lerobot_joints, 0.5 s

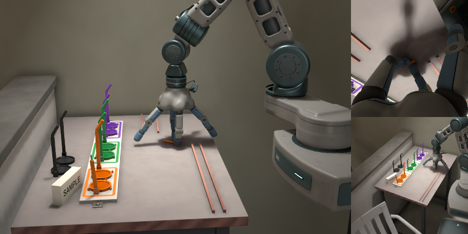R joints 80 -53 18 128 0 34 -113, 363 -304 17, 0 0 -100, 6 100 0, 3, tips 0 -10 157, 114 0 146, 0 11 157, -115 0 146. Torso joints 546. Base. Camera 658 936 494, -22 -93 -31, -97 23 0
{"j1.pos": 79.6, "j2.pos": -52.5, "j3.pos": 18.1, "j4.pos": 127.8, "j5.pos": 0.2, "j6.pos": 33.8, "j7.pos": -113.5, "grip.pos": 2, "thumb_x.pos": 0.0, "thumb_y.pos": -10.2, "thumb_z.pos": 156.9, "index_x.pos": 114.2, "index_y.pos": 0.0, "index_z.pos": 145.9, "middle_x.pos": 0.0, "middle_y.pos": 11.4, "middle_z.pos": 156.8, "ring_x.pos": -114.7, "ring_y.pos": 0.0, "ring_z.pos": 145.6, "t1.pos": 546.1, "forward.pos": 0.0, "left.pos": 0.0, "turn_left.pos": 0.0}

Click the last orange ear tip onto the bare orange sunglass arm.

{"j1.pos": 91.7, "j2.pos": -59.6, "j3.pos": 11.6, "j4.pos": 138.2, "j5.pos": 0.3, "j6.pos": 30.1, "j7.pos": -114.3, "grip.pos": 0, "thumb_x.pos": 0.0, "thumb_y.pos": -9.3, "thumb_z.pos": 156.5, "index_x.pos": 115.1, "index_y.pos": 0.0, "index_z.pos": 145.4, "middle_x.pos": 0.0, "middle_y.pos": 8.1, "middle_z.pos": 155.2, "ring_x.pos": -114.6, "ring_y.pos": 0.0, "ring_z.pos": 145.8, "t1.pos": 545.9, "forward.pos": 0.0, "left.pos": 0.0, "turn_left.pos": 0.0}
